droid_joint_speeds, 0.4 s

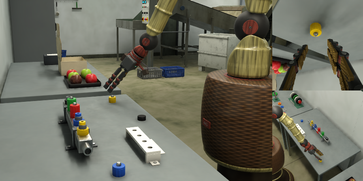R joints 38 -6 70 89 -2 -14 3, 506 -362 902, 51 -38 -77, 61 79 1, 52. Torso joints 255. Camera 788 1126 1242, -25 -94 -23, -97 26 0

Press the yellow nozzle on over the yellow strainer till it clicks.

[0.01, 0.04, 0.01, -0.02, -0.02, -0.03, 0.01, 0.60, 0.000]
